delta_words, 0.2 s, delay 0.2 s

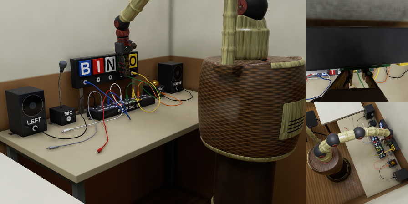R -154 341 1838, 4 99 15, 65 -14 75, 20. Base. Camera 1308, 0 27 96, 100 0 0

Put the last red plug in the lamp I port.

R right 39 up 32 near 47 tipnear 1 ccw 9 B500500500
